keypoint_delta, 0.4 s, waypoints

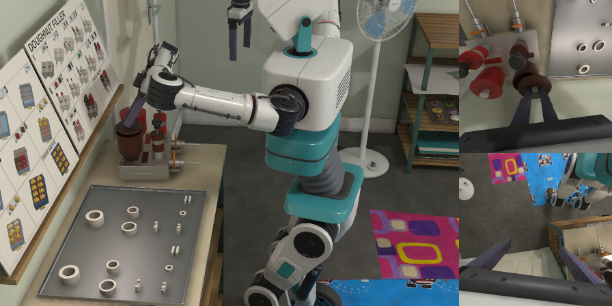R 44 830 2086, 0 100 0, -37 0 -93, 128. L -314 914 1699, -50 87 -2, 4 0 -100, 22. Base. Camera 1128, 0 52 85, 100 -1 0

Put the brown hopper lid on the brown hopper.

R500500500500500500500499500 L492500523499500524501500480 B500500500
